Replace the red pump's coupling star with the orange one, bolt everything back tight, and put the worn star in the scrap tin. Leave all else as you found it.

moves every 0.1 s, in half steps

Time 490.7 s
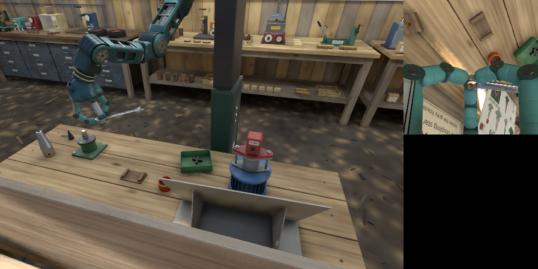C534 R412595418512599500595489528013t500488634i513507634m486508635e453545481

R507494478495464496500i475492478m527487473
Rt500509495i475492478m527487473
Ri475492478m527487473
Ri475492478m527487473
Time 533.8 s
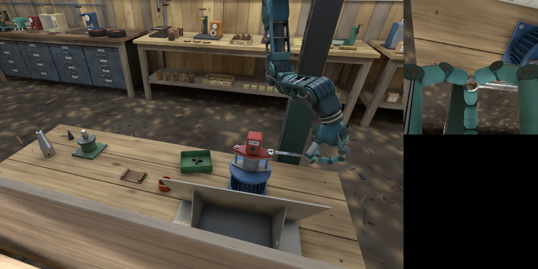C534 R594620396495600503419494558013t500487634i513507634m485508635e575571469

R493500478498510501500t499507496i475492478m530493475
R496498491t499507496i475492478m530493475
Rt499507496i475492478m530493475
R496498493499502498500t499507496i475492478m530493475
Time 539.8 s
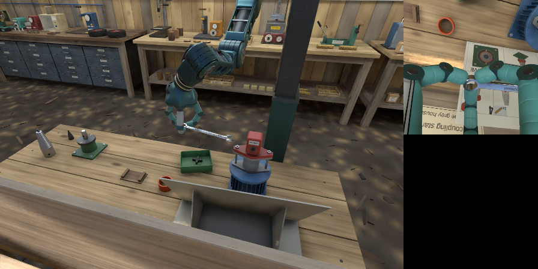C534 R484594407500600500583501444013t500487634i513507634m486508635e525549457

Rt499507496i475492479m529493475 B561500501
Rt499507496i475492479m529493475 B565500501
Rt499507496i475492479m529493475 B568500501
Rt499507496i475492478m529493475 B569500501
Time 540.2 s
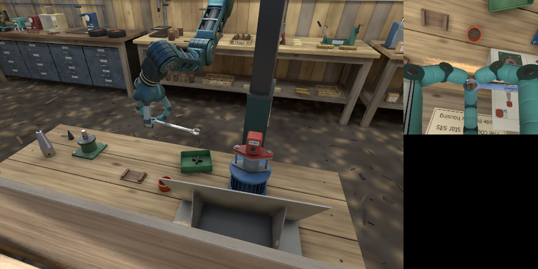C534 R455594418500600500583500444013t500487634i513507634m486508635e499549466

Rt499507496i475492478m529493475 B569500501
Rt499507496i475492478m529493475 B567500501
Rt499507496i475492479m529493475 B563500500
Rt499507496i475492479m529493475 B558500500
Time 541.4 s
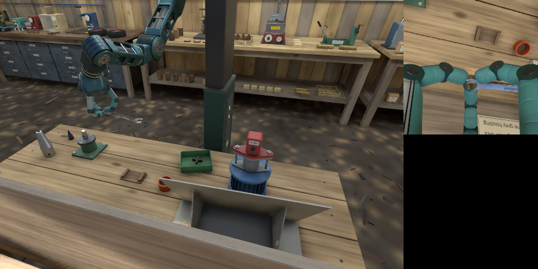C534 R409594434500600500583500445013t500487634i513507634m486508635e449549484

Rt499507496i475492479m529493475
Rt499507496i475492479m529493475
Rt499507496i475492479m529493475
Rt499507496i475492478m529493475
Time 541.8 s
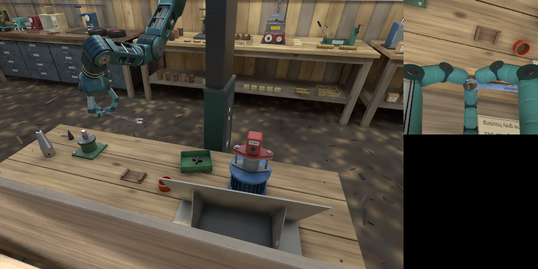C534 R409594434500600500583500444013t500487634i513507634m486508635e449549484

Rt499507496i475492478m529493475
Rt499507496i475492479m529493475
Rt499507496i475492479m529493475
Rt499507496i475492479m529493475
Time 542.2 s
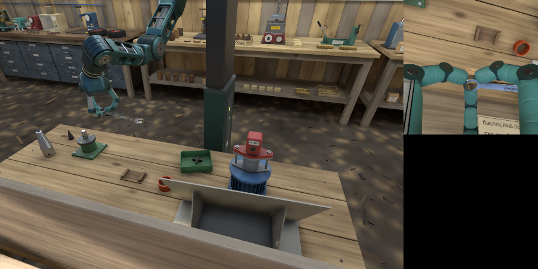C534 R409594434500600500583500444013t500487634i513507634m486508635e449549484

R498506501t499507496i475492478m529493475
R498516501t499507496i475492478m529493475e500516500
R500526500t499507496i475492479m529493475e500530500
R500534500t499507496i475492479m529493475e500540500
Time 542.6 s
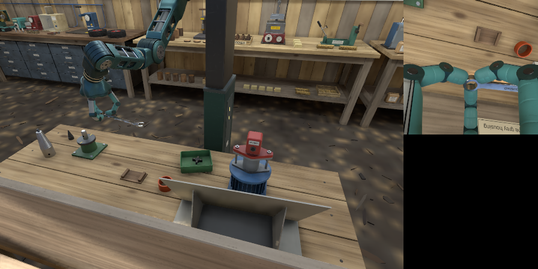C534 R409599434500600500583500444013t500487634i513507634m486508635e449552484

R500542500t499507496i475492478m529493475e500542500
R500554500t499507496i475492478m529493475e501544502
R500552500t499507496i475492479m529493475e501544502
R501544502t499507496i475492479m529493475e500544500
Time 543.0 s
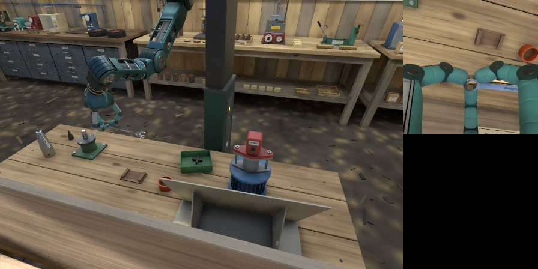C534 R409610434500600500583500444013t500487634i513507634m486508635e449562484

R501540502t499507496i475492479m529493475e500542500
R500538500t499507496i475492478m529493475e500540500
R500538500t499507496i475492478m529493475e500540500
R500540500t499507496i475492479m529493475e500542500
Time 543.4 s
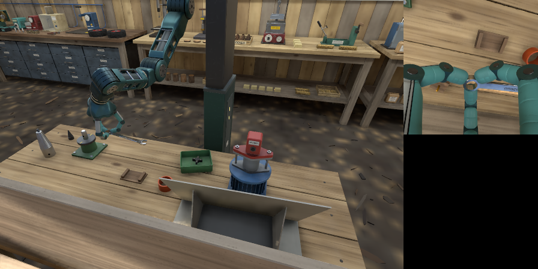C534 R409617434500600500583500444013t500487634i513507634m486508635e449571484

R500542500t499507496i475492479m529493475e500542500
R500544500t499507496i475492479m529493475e500542500
R500538500t499507496i475492478m529493475e500542500
R501540502t499507496i475492478m529493475e500544500
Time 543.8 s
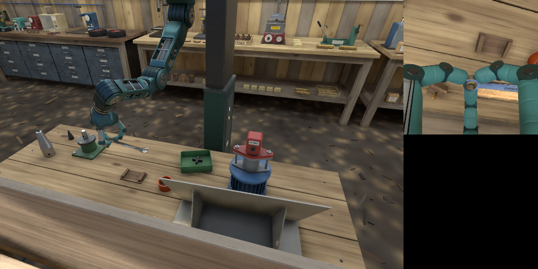C534 R409628434500600500583500444013t500487634i513507634m486508635e449580484

R500540500t499507496i475492478m529493475e500544500
R500544500t499507496i475492479m529493475e500544500
R500544500t499507496i475492479m529493475e500544500
R501544502t499507496i475492479m529493475e500544500
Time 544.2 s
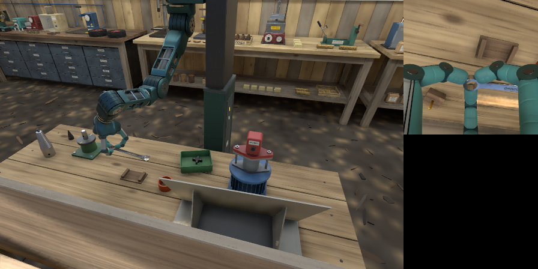C534 R409637434500600500583500444013t500487634i513507634m486508635e449590484

R500542500t499507496i475492478m529493475e500542500
R500536500t499507496i475492478m529493475e500542500
R500524500t499507496i475492479m529493475e499536498
R500512500t499507496i475492479m529493475e499522498
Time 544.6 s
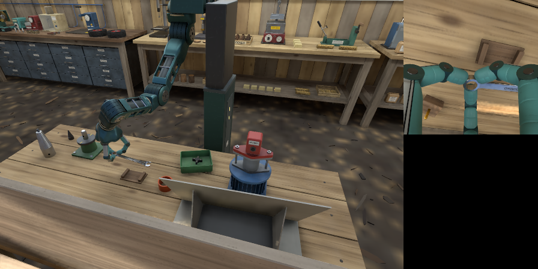C534 R409644434500600500583500445013t500487634i513507634m486508635e449598484

Rt499507496i475492479m529493475e500506500
Rt499507496i475492478m529493475
Rt499507496i475492478m529493475
Rt499507496i475492479m529493475
Rt499507496i475492479m529493475
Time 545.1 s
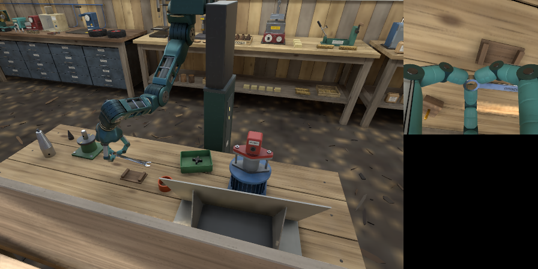C534 R409644434500600500583500445013t500487634i513507634m486508635e449599484

R498514504t499507496i475492479m529493475
R496542512t499507496i475492478m529493475
R496552515499502498500t499507496i475492479m529493475
R498532508t499507496i475492479m529493475
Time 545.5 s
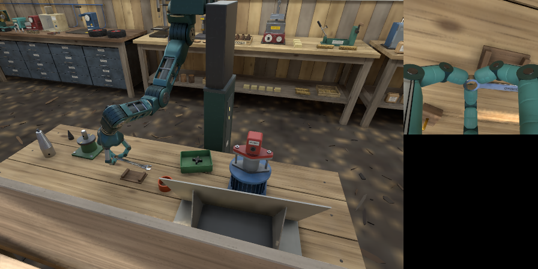C534 R409651436500600500583500444013t500487634i513507634m486508635e449602486

Rt499507496i475492478m529493474
Rt499507496i475492478m529493475
Rt499507496i475492478m529493475
R498510501t499507496i475492478m529493475
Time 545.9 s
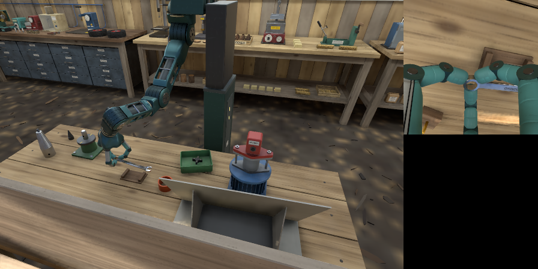C534 R408652436500600500583500444013t500487634i513507634m486508635e449602486

R494536502500498500500t499507496i475492479m529493475
R491552501t499507496i475492479m529493475
R494550502t499507496i475492478m529493475
R497538499t499507496i475492478m529493475
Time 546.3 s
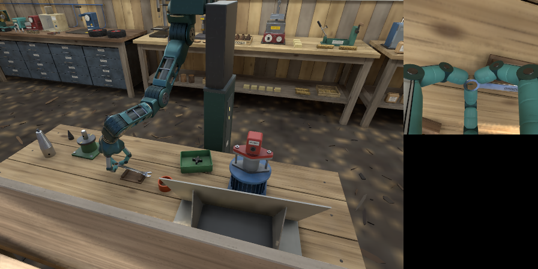C534 R407661436500600500583500445013t500487634i513507634m486508635e449602486

R500530500t499507496i475492478m529493475
R500520500t499507497i475492479m529493475
Rt499507496i475492479m529493475
Rt499508496i475492479m529493475
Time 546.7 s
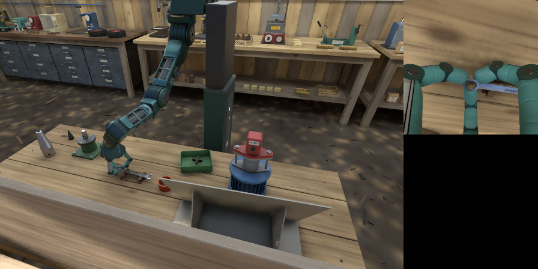C534 R407666436500600500583500444013t500487635i513507634m486508635e449602486

Rt499508495i475492479m529493475
Rt499508495i475493479m529493475
Rt499504498i485494490m519495488
Rt500501500i498499500m503499500
Rt500499500i500500501m501500500
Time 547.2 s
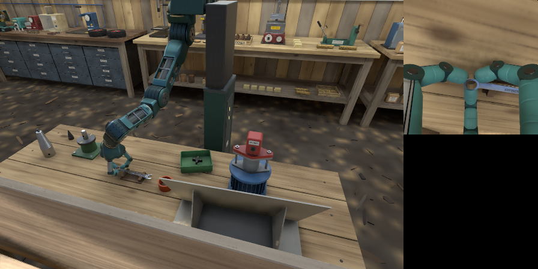C534 R407666436500600500583500444014t500486635i513508635m485509636e449602486

Rt500498499i500500499m500500499
Rt500498499i501500499m500500498
Rt500497500i501501499m499500499
Rt500491501i507504500m494503499
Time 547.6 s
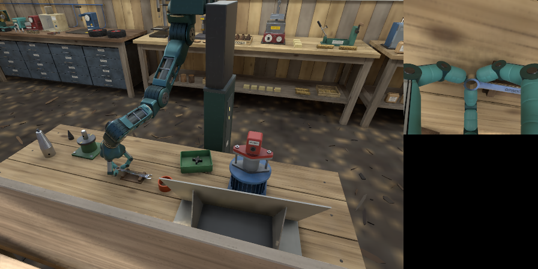C534 R407666436500600500583500445020t500483635i516509635m483510636e449602486

Rt500491501i509505500m492505500
Rt500492501i508504501
Ri503502501m498501501
hold
hold
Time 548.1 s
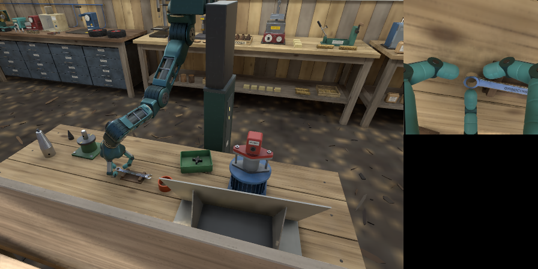C534 R407666436500600500583500445037t500474636i523513636m477514636e449602486

hold
hold
R500482500
R498462501
R498446501
